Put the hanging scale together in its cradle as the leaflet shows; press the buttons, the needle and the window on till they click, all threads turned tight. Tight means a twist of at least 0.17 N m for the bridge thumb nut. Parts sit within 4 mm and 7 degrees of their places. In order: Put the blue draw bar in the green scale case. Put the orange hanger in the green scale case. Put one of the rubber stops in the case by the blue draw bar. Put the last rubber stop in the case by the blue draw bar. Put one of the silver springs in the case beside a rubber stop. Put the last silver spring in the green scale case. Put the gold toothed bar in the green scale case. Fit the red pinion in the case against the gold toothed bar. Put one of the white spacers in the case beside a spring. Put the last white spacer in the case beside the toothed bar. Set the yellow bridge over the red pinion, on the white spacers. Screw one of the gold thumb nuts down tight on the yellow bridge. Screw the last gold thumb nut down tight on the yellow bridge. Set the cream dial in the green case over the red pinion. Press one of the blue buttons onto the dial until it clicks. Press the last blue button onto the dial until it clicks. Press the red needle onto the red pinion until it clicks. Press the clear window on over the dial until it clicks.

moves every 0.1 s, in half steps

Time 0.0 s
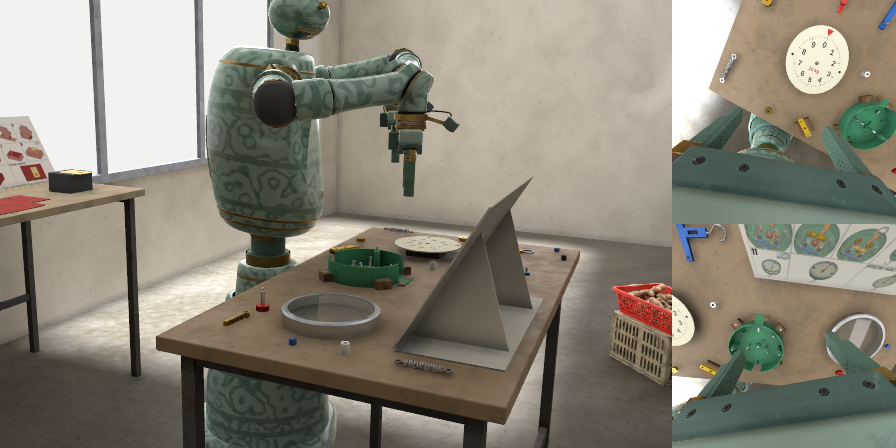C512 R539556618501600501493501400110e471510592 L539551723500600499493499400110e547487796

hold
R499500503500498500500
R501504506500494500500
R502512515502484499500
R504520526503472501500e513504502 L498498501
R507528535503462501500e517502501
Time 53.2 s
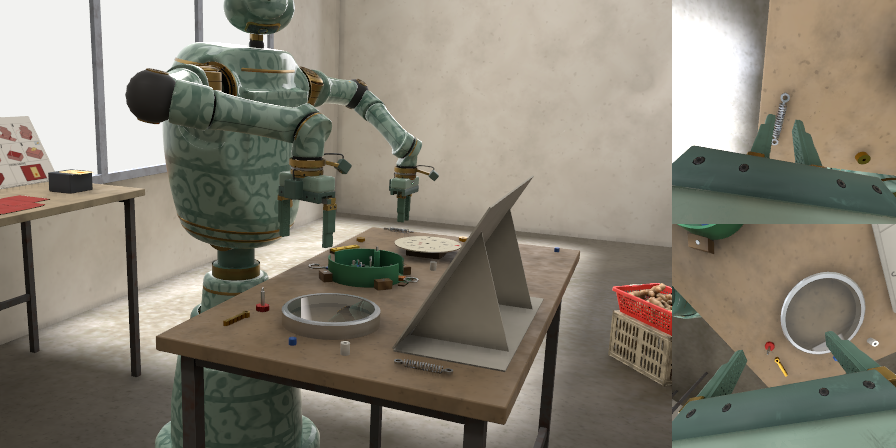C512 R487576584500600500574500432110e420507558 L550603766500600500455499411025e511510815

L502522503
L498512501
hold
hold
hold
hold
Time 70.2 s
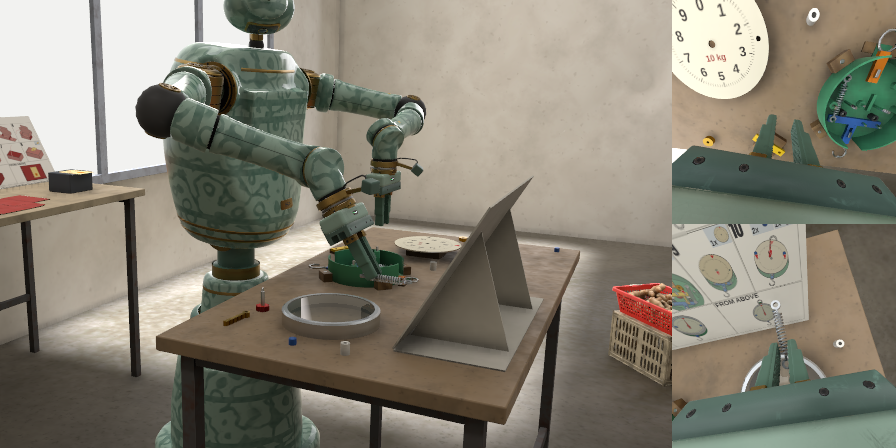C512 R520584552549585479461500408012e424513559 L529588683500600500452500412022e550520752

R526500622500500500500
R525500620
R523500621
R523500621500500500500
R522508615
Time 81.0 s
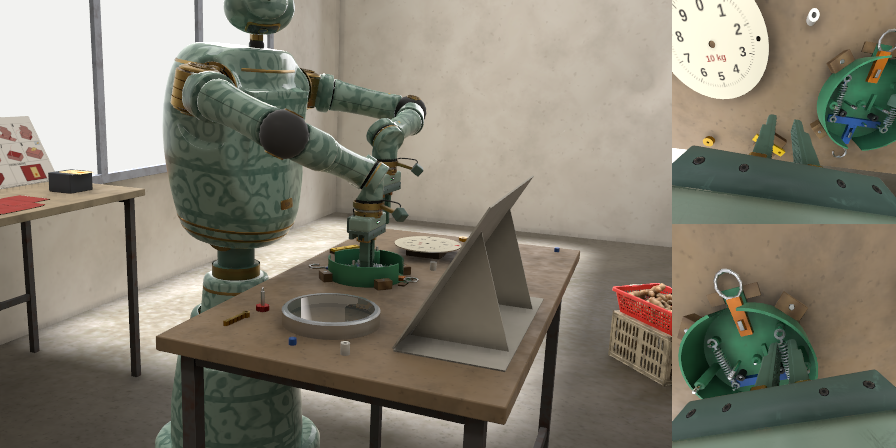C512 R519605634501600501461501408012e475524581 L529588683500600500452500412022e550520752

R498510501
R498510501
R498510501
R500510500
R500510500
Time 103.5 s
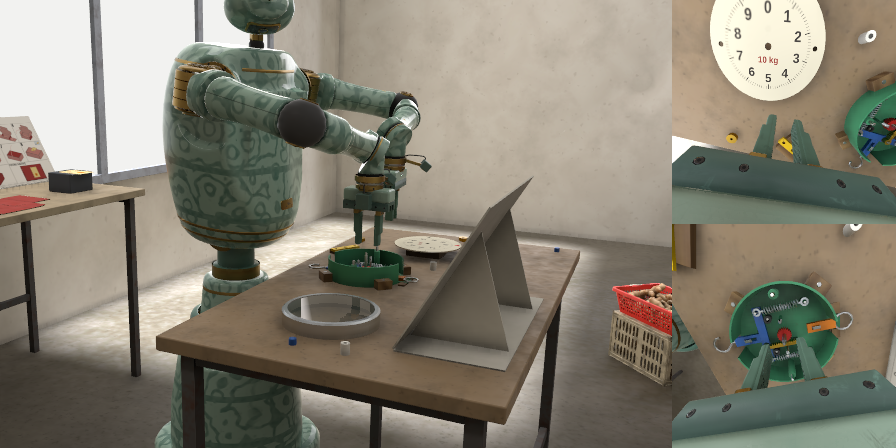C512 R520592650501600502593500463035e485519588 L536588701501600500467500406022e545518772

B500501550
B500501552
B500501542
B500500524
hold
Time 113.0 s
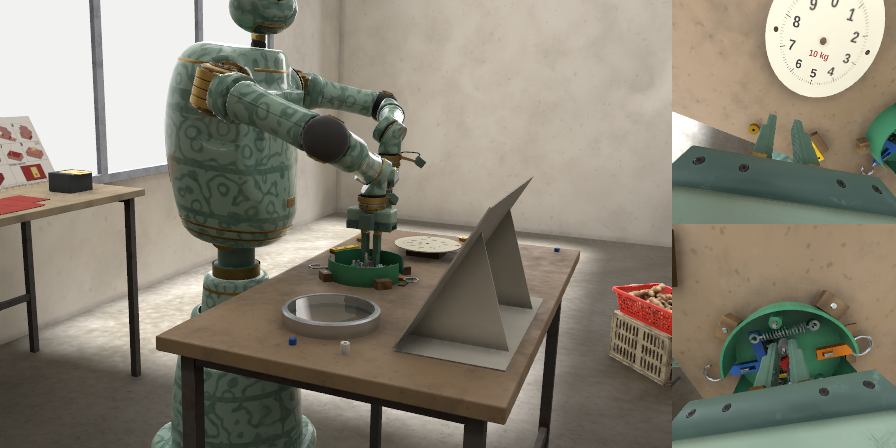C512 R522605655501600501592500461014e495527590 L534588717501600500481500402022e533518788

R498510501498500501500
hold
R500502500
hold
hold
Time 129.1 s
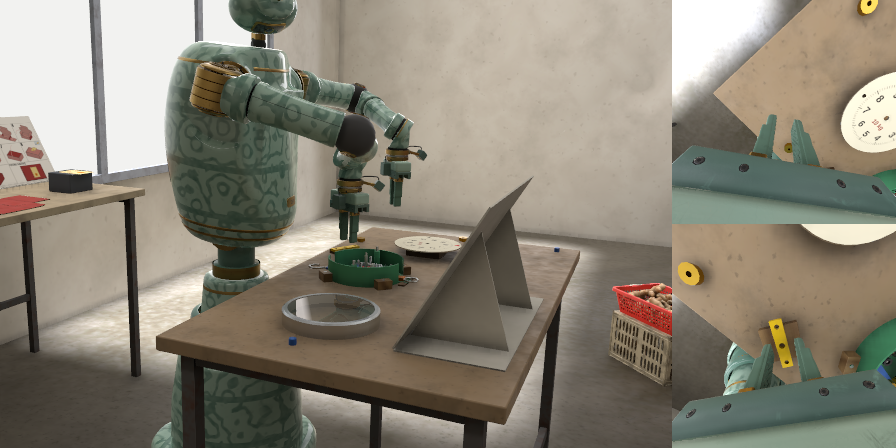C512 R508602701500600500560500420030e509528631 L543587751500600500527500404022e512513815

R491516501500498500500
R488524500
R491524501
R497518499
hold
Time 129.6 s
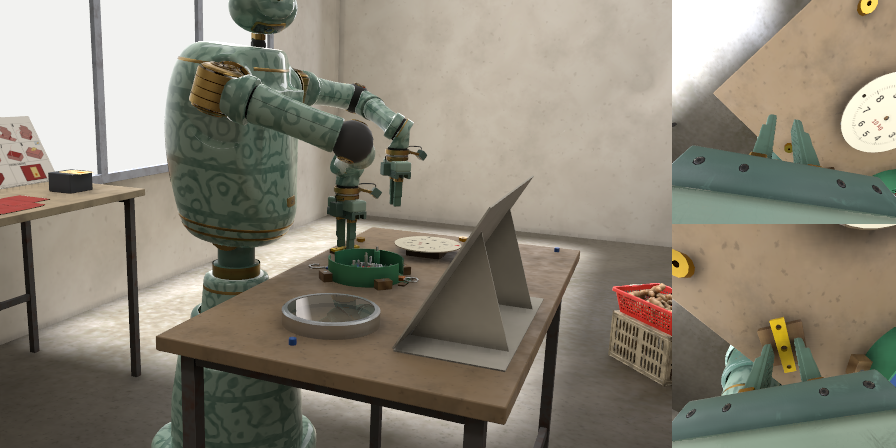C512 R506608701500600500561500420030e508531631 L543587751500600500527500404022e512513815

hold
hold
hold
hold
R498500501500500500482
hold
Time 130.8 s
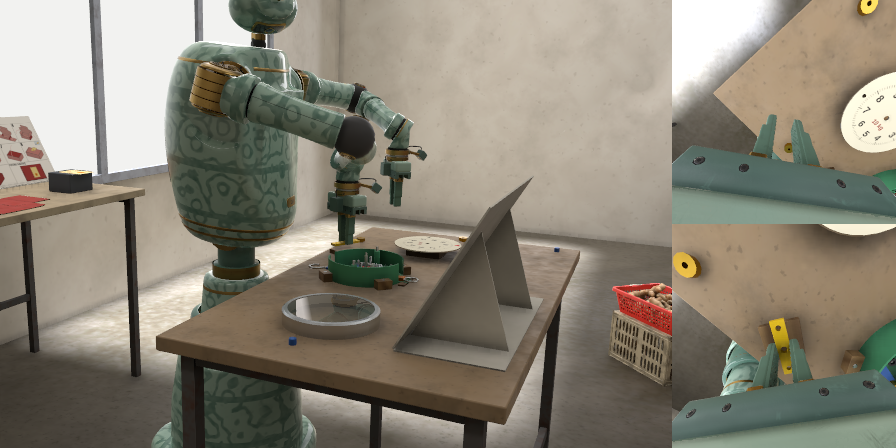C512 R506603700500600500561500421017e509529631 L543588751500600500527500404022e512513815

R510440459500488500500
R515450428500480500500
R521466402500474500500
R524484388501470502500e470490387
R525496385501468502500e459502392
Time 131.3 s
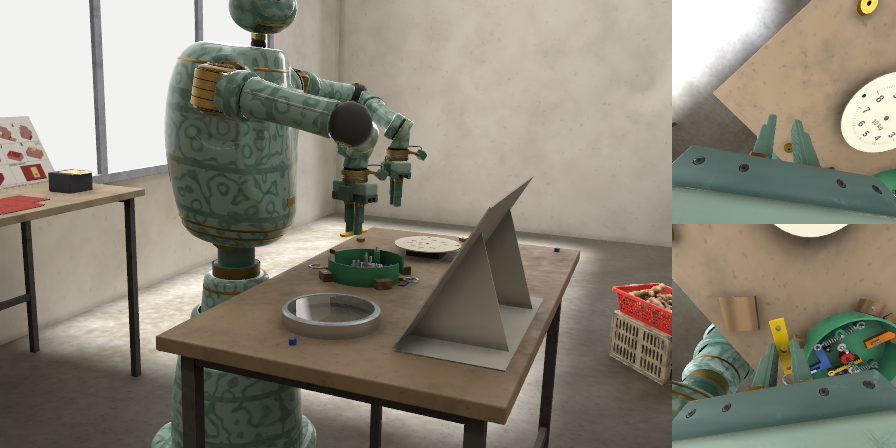C512 R511593681500600501575500434017e507520610 L543588751500600500527500404022e512513815

R524500388498468501500e453500398
R522500396498472501500
R520500409500476500500
R515502424500478500500
R513504439500482500500
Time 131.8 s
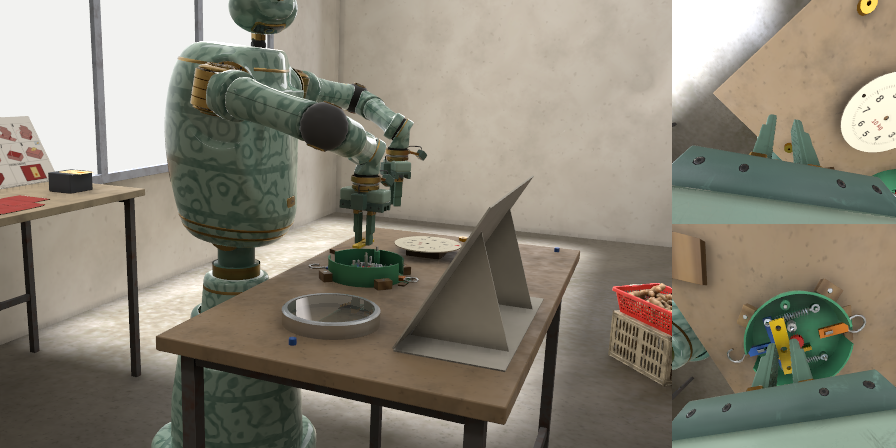C512 R517594653500600501590501456017e494520587 L543587751500600500527500404022e512513815

R509504457500488500500
R507506473499492498500
R502506485
hold
R499500498
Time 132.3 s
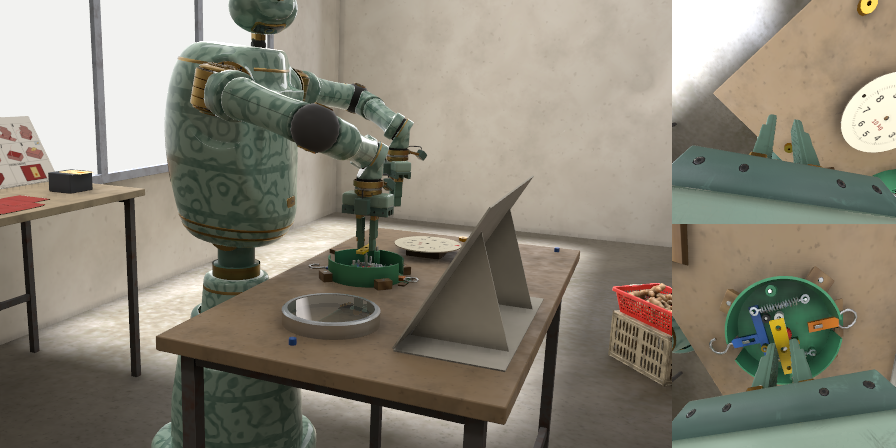C512 R519595648501600501592500461017e490521583 L543587751500600500527500404022e512513815

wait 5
R498500501
R499504503
R499508503497498499500
R500510500
R500510500
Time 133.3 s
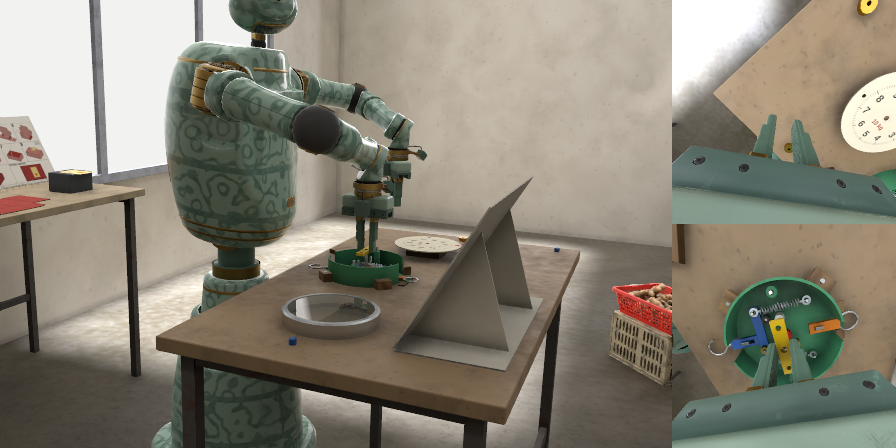C512 R519596648501600500592499461017e490522584 L543587751500600500527500404022e512513815

R500510500
R500510500
R499510498
R497510499
R498510501
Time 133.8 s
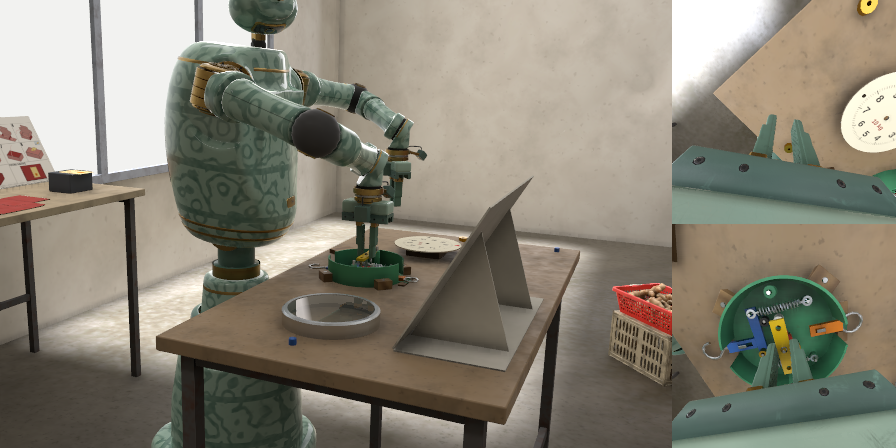C512 R519600648501600500592499461017e490524584 L543587751500600500527500404022e512513815

R500510500
R500508500
R500508500
R498510501
R498510501
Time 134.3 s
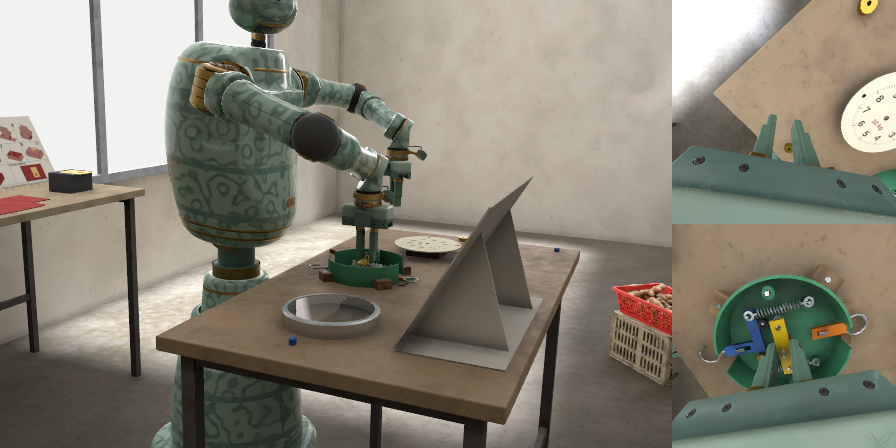C512 R519602648501600500592499461017e490525585 L543587751500600500527500404022e512513815

R500510500
R500510500
R500510500
R500514500
R500500500
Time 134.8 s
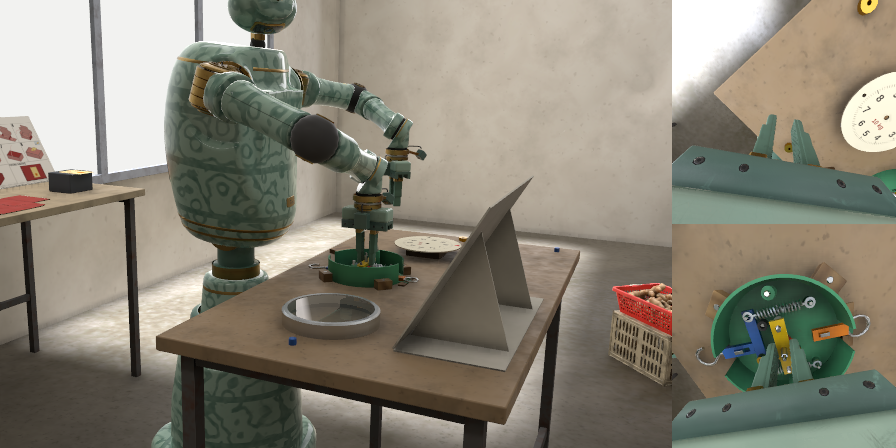C512 R519603648501600500592499461017e490526585 L542587751500600500527500404022e512513814

hold
hold
hold
hold
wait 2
R500502500502502499500
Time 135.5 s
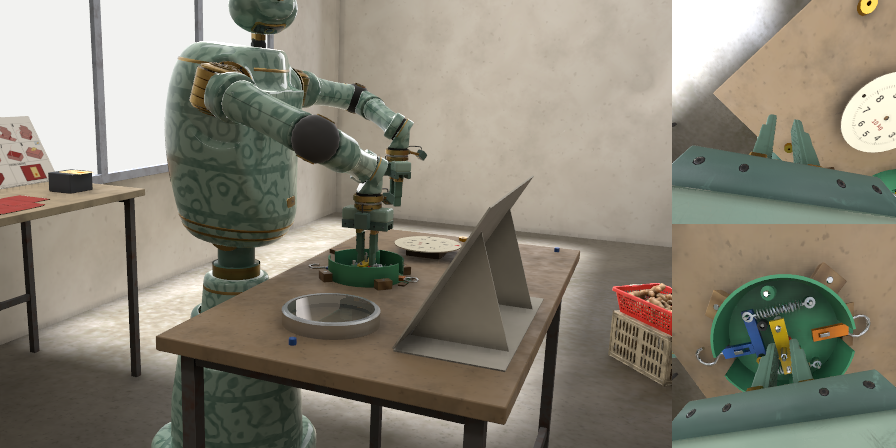C512 R519603648501600500592499461017e490526585 L543587751500600500527500404022e512513815

hold
R498502501
hold
R496502500
hold
hold
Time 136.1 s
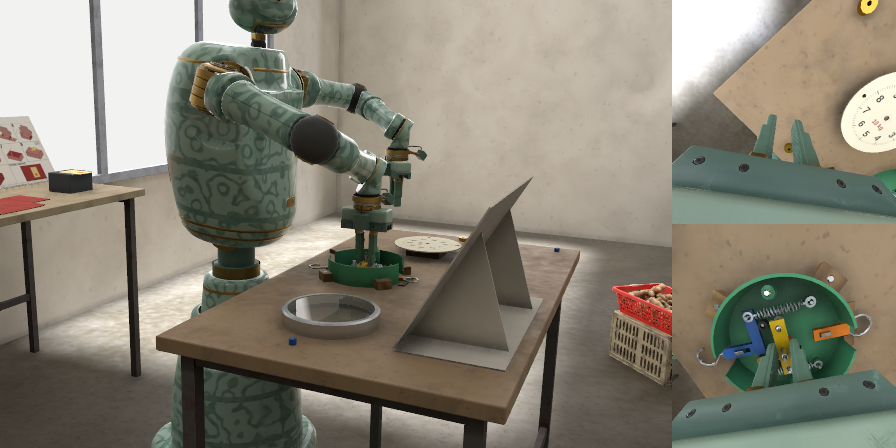C512 R519604648501600500592499461017e489526584 L543588751500600500527500404022e512513815

R499500498
hold
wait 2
R500500500
R501502502
R501506502
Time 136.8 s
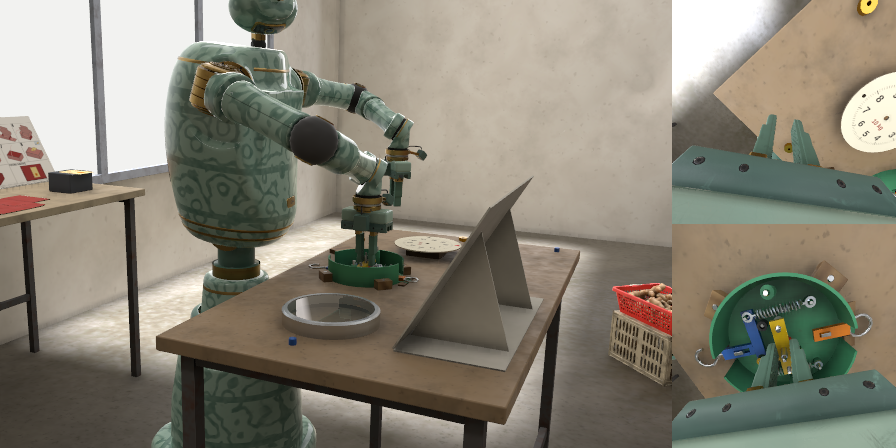C512 R519604648501600501592499460017e489527584 L543587751500600500527500404022e512513815

R500506500
R497504499
R497502499
hold
hold
R498502501501500502510 L500498500500500500514
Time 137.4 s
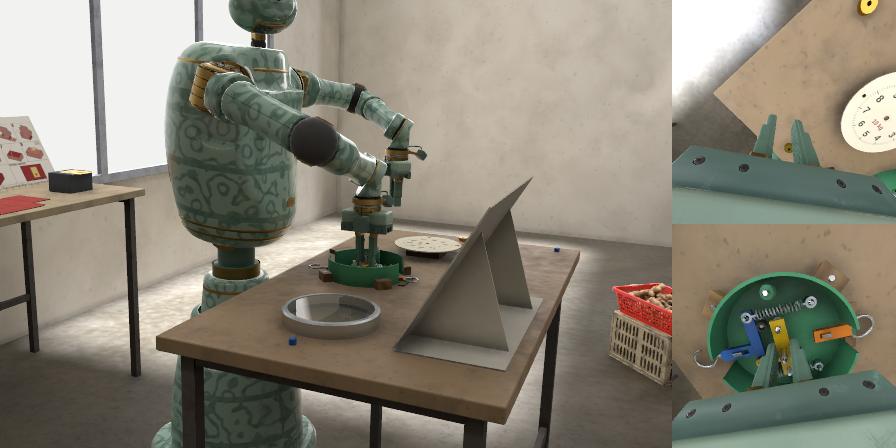C512 R519605648501600500592499461017e489527585 L543587751500600500527500404022e512513815

hold
R500500500500500500500
hold
R500490500 L506500499500496500500
R499476498 L521502497500486500500
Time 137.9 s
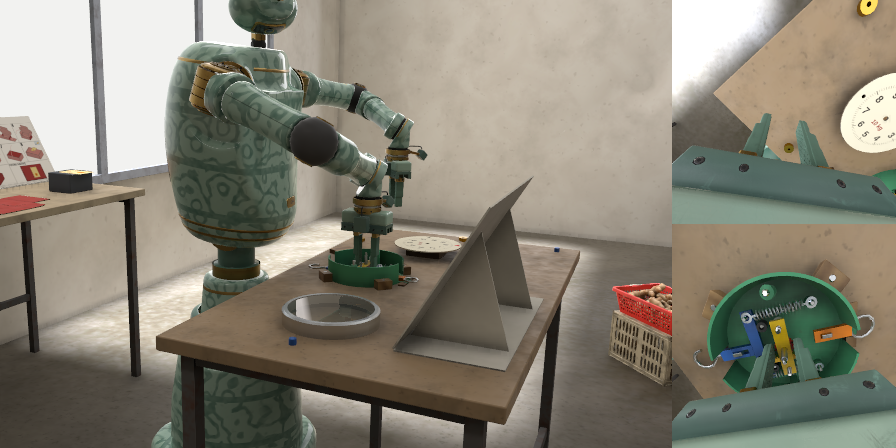C512 R519605648501600500592499461027e489527585 L543587751500600500527500404036e512513814

R496460486500504500500 L544506492500474500500
R488446465500512500500 L567508488500462500500
R481446437500522500500 L590510483502448499500
R474458409501532502500 L607512480502438499500
R467470389501538502500 L618514479501432497500
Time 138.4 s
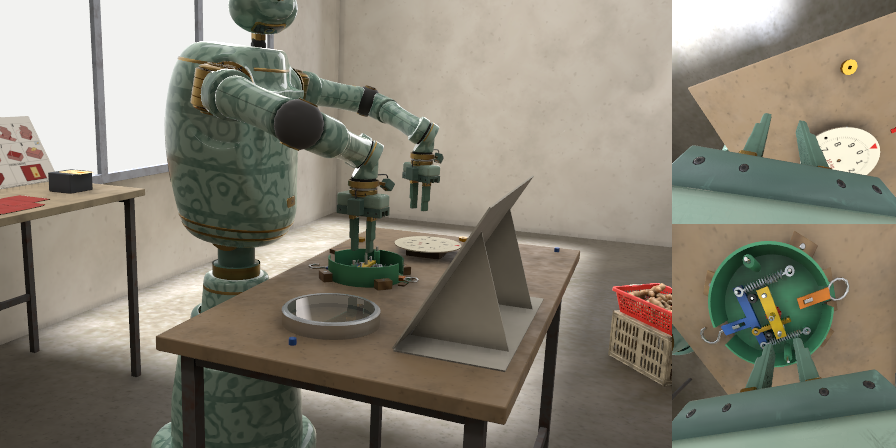C512 R516594638501600501587499450027e480518574 L560590748499600500558501418036e522515805

R466480385501538502500 L619514478501432497500
R467486394499536503500 L610522481499438498500
R471488405498532501500 L593532484499446498500
R476490421498528501500 L567544491501460497500
R481492437500522500500 L538548494501478497500
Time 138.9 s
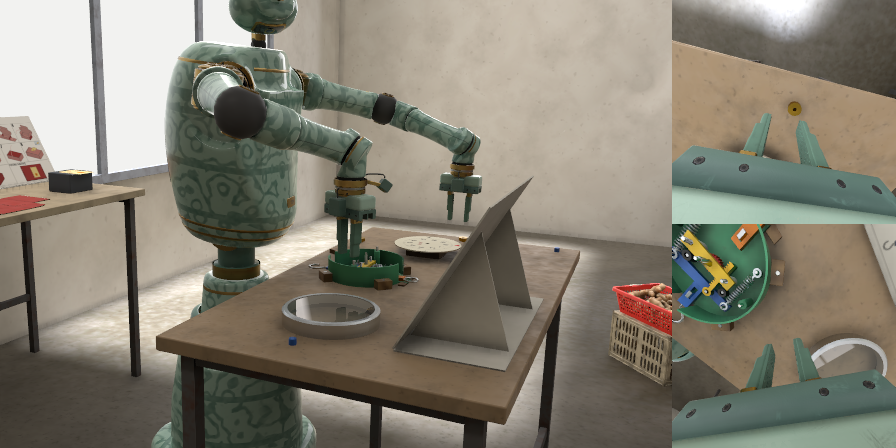C512 R508589609500600501565500424027e456513561 L588598743499600500593501463036e534521785

R486494453500516500500 L518544499501490497500
R490496468498510501500 L507530500
R494496482498506501500 L503516501
L500508500
hold
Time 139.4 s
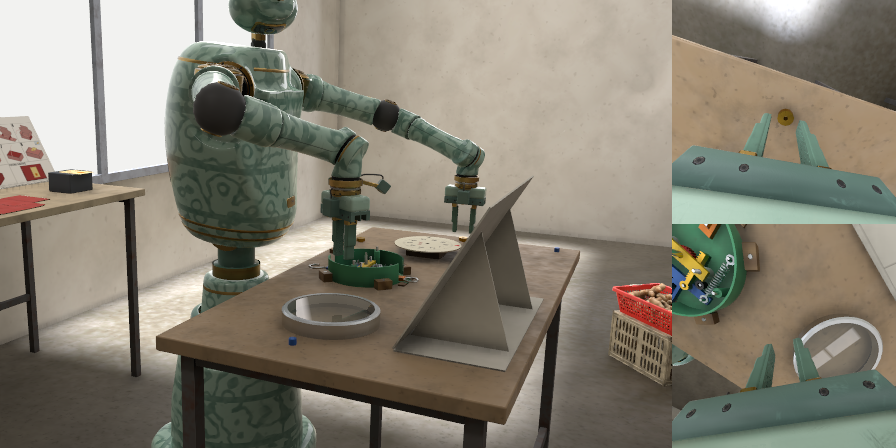C512 R506588601500600500558500418027e449512559 L591605743500600500595500468036e535525781

hold
hold
R500500500
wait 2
L502512499
L504524500
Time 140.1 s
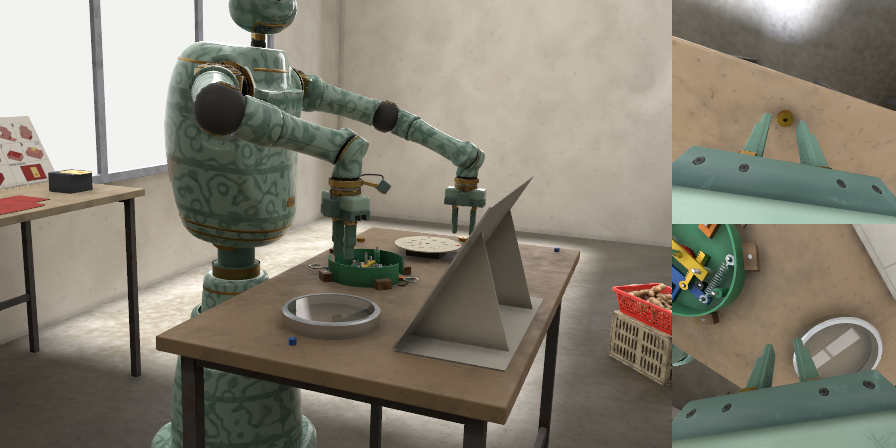C512 R506588601500600500558500418027e449512559 L591607743500600500595500467036e535525781

L502526499
L500520500
hold
L500502500
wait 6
L498498501
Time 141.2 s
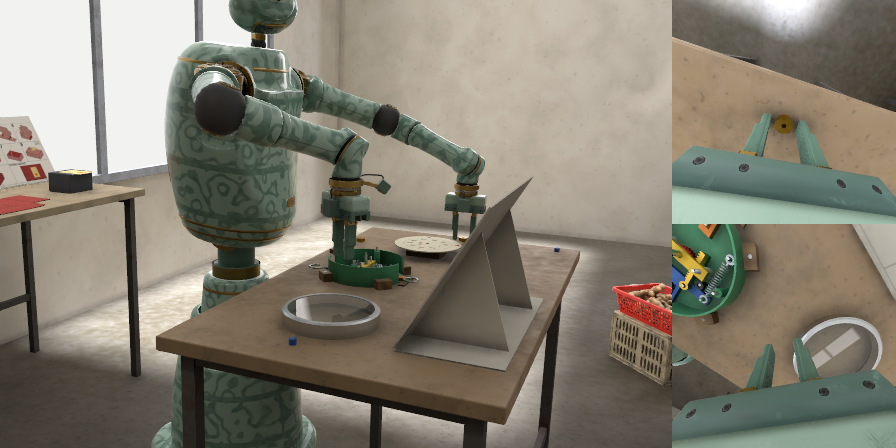C512 R506588601500600500558500418027e449512559 L591610742500600500595500467036e535528779

hold
hold
hold
L500500500499498498482
hold
L500498500500500500500
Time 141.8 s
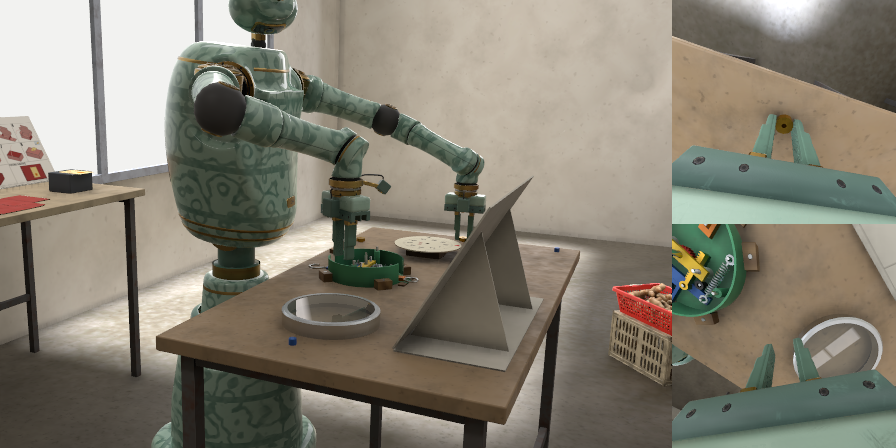C512 R506588601500600500558500418027e449512559 L591610742500600500595500468023e534528779

hold
L500490500500500500494
L497476499
L492454495500502500500
L485432486500506500500e503458521
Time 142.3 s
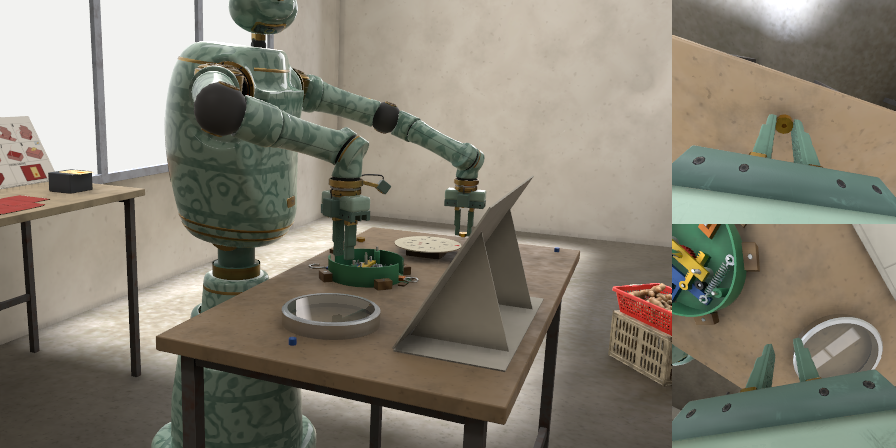C512 R506588601500600500558500418027e449512559 L591607742500600500595500468022e534525781

L471428464500514500500
L451440438501522502500
L434462416501530502500
L424482403500534500500
L418496398498536501500
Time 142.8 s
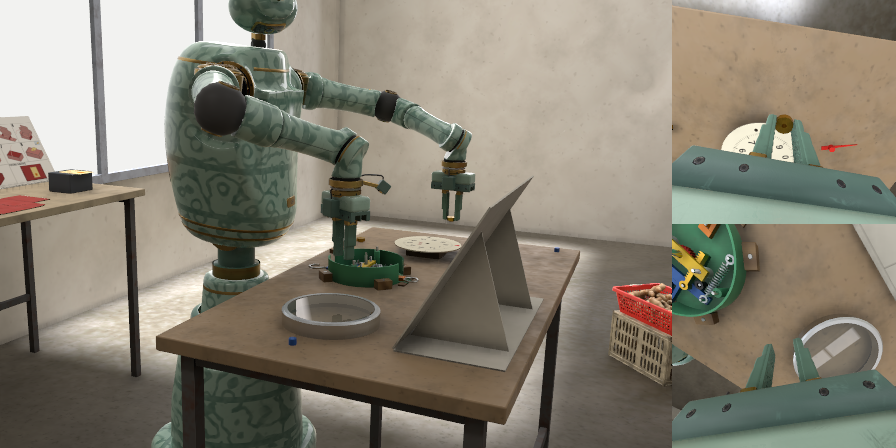C512 R506588601500600500558500418027e449512559 L578592725501600500585499448022e536518782

L418500398498538501500
L420500397498538501500
L420498397500536500500
L420498397500536500500
L420500397500538500500
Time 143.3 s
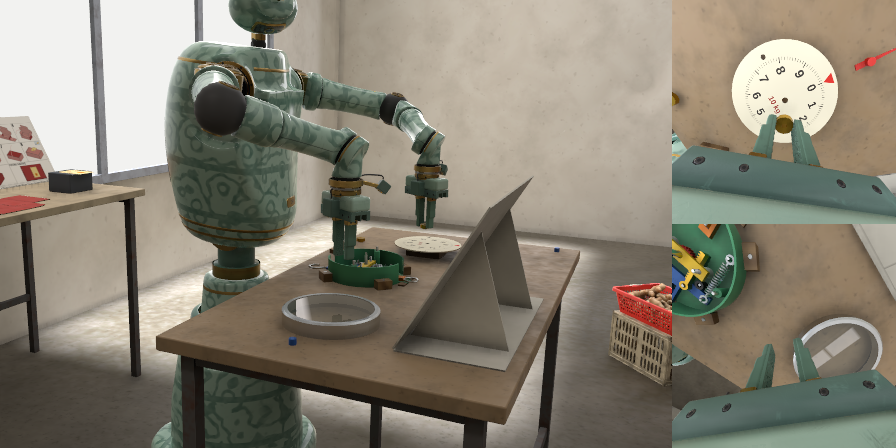C512 R506588601500600500558500418027e449512559 L556592697501600499563499422022e540519767

L420500397498538501500
L421500398498536501500
L422498400498536501500
L423498402500536500500
L427500409500532500500
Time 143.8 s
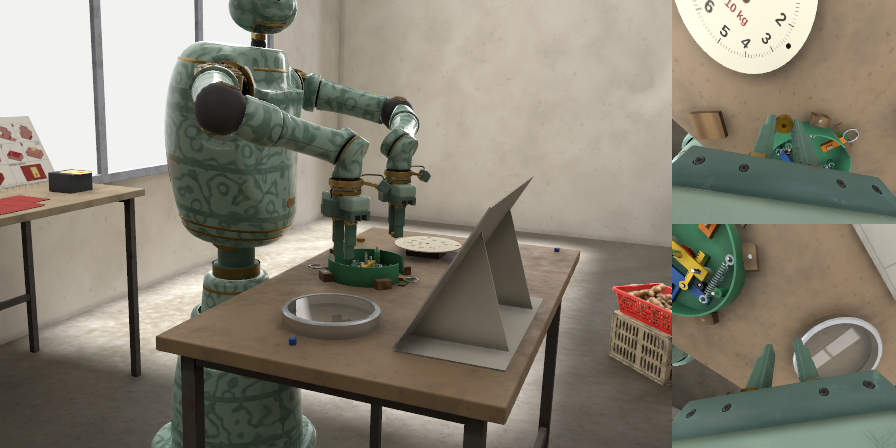C512 R506588601500600500558500418027e449512559 L535592670500600499533499406022e540521742

L435502418497528499500
L447504434497524499500
L459506447498520501500
L471510464498514501500
L483514480500508500500
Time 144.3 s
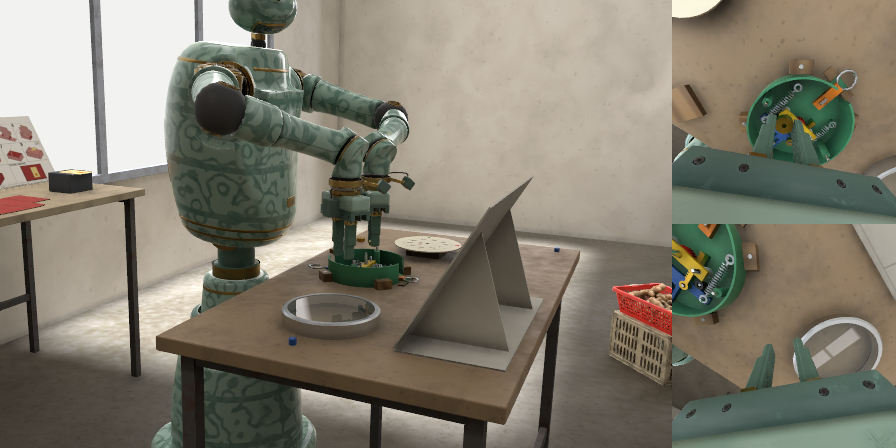C512 R506588601500600500558500418027e449512559 L522594654500600498514498401022e535524725

L493512492
hold
hold
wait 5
L497502499
L497506499500502500500
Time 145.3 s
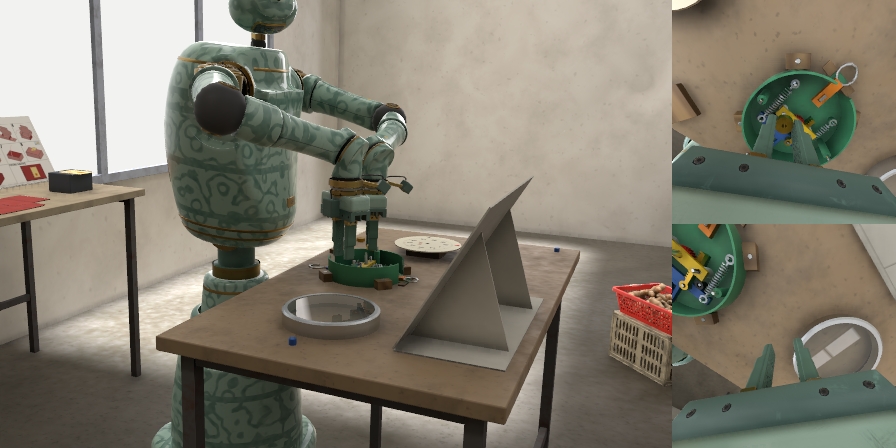C512 R506588601500600500558500418027e449512559 L521596652500600499512499401022e534525723

L497510499
L500510500499502498500
L500510500
L498510501
L497510499
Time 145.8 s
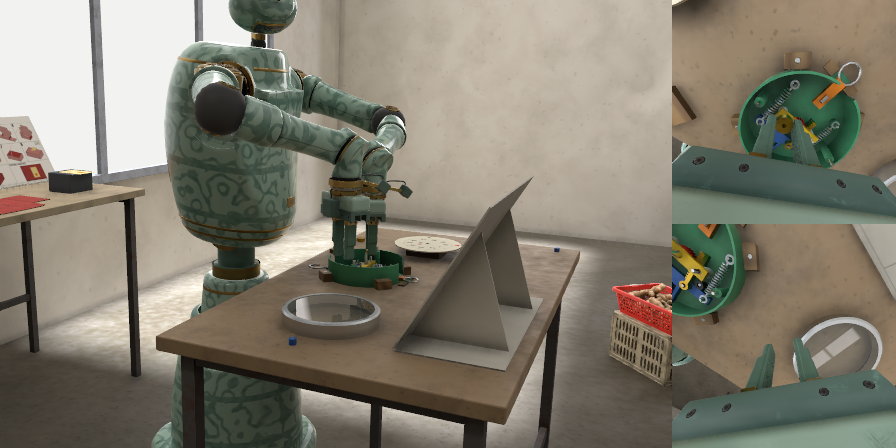C512 R506588601500600500558500418027e449512559 L521599652501600498511498401022e533527723

L500510500
L500512500
L500498500
hold
hold
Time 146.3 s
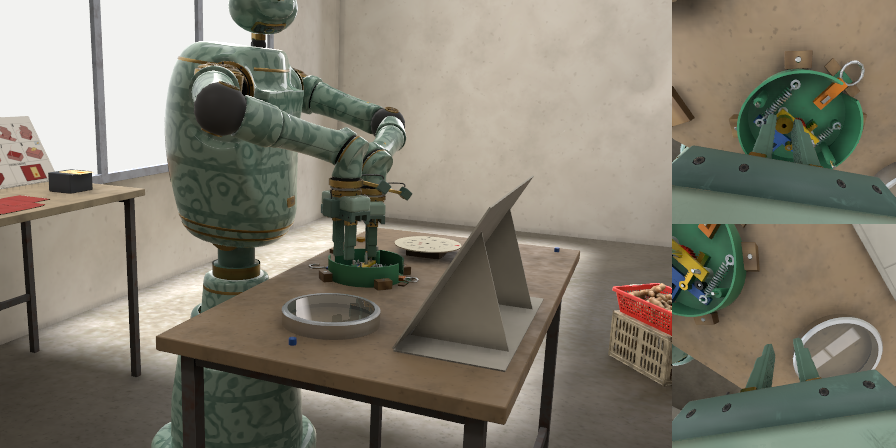C512 R506588601500600500558500418027e449512559 L521599652501600498511498401022e533528723

hold
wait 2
L501500502
L501502502501500502500
L501502502
L501500502
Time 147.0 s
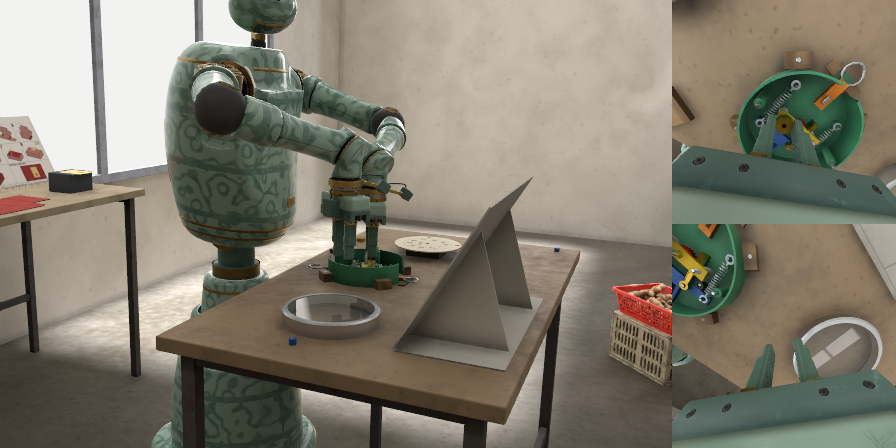C512 R506588601500600500558500418027e449512559 L521600652500600499511499401022e533528723

hold
L499500503
hold
L498498501
L499498498
hold
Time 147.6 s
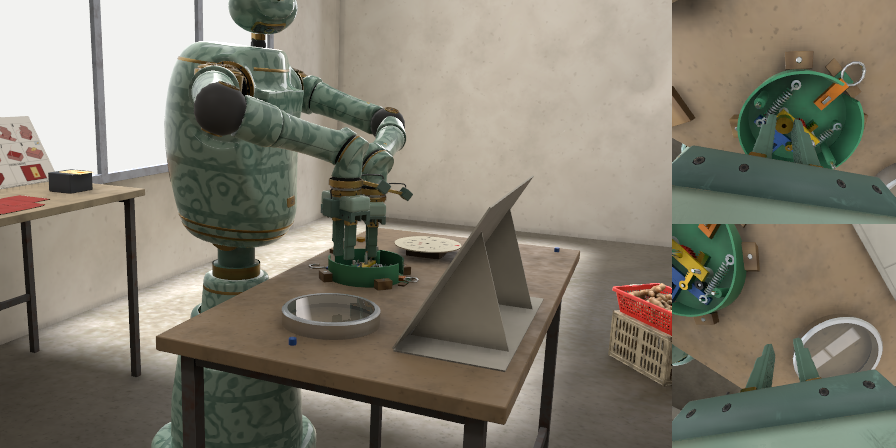C512 R506588601500600500558500418027e449512559 L521600652500600499511499401022e533528723

hold
L500500500
hold
L501504502
L501508502
L498510501
L500508500
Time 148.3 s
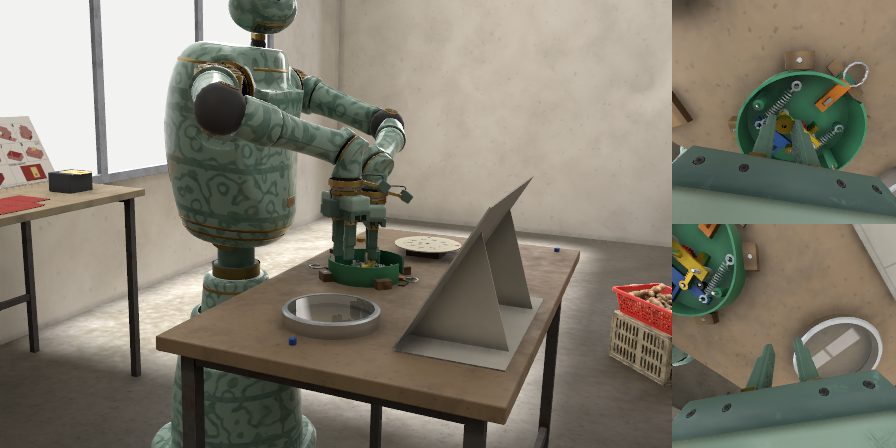C512 R506588601500600500558500418027e449512559 L521601652500600499511499401022e532529723

hold
hold
hold
L500504500498550501500
L500504500497598499500
L500504500499620498500
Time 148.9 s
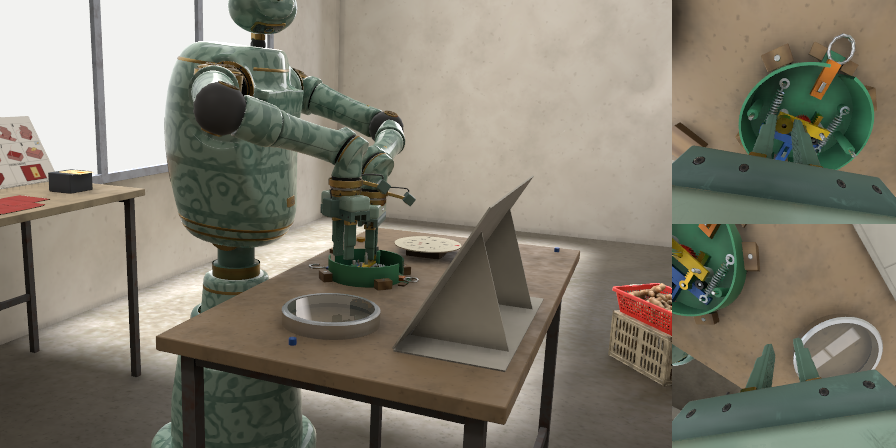C512 R506588601500600500558500418027e449512559 L521602653500600498467498406022e532530724

L500504500500622500500
L500504500500622500500
L501504502499622498500
L501504502499622498500
L500504500499622498500
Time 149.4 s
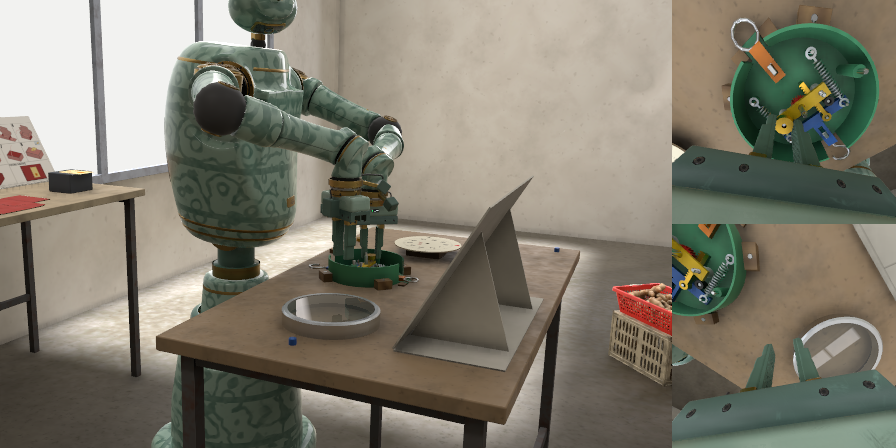C512 R506588601500600500558500418027e449512559 L521602653500600498403499477022e531534725

L500504500500622500500
L500504500500622500500
L500504500499622498500
L500504500499622498500
L500504500499622498500
